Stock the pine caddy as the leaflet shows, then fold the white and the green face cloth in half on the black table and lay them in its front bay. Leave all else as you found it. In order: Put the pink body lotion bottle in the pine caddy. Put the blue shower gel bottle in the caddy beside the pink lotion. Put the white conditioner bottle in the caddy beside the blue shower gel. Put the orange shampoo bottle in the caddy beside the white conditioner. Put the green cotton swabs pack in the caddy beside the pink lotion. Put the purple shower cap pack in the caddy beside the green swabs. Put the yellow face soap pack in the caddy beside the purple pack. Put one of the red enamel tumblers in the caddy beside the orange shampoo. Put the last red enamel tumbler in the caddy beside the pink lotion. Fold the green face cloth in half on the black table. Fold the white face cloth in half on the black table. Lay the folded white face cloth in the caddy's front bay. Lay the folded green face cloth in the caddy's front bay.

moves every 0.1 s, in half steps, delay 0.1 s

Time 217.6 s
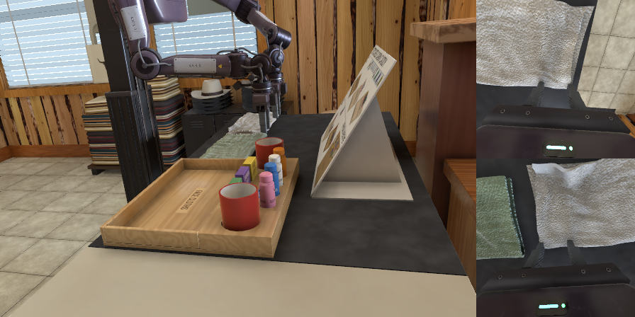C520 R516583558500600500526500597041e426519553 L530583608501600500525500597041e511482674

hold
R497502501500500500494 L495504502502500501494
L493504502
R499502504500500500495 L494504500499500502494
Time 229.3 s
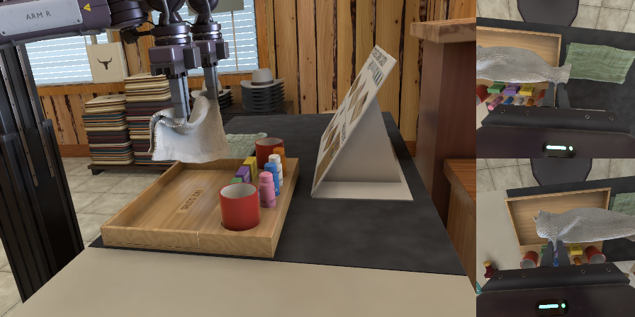C520 R470536422500600500526500597008e380489405 L482536465500600500526500597005e475446533

B500469500
B500474500
B500480500
B500486500
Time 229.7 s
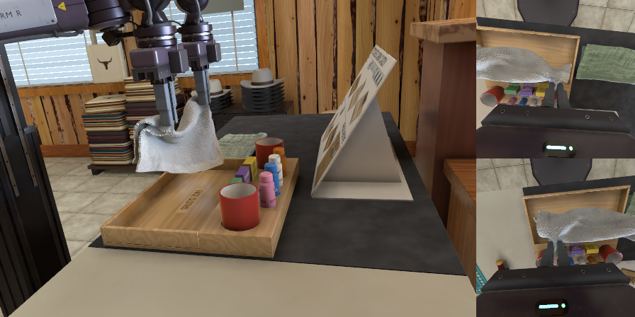C520 R467536409500600500526500597008e377489394 L478536452500600500526500597005e472446522

B500491500
hold
hold
hold
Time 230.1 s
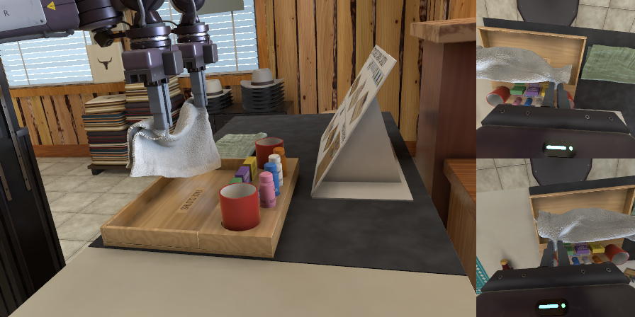C520 R466536406500600500526500597008e377489391 L478536449500600500526500597005e472446520

hold
hold
hold
hold
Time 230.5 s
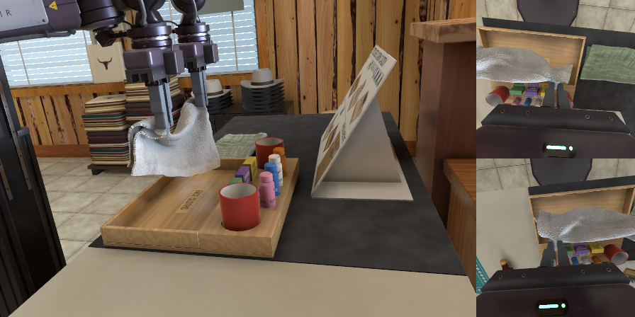C520 R466536407500600500526500597008e377489391 L478537450500600500526500597005e472446520

hold
hold
R488498504 L488498504
R476500508 L476498506
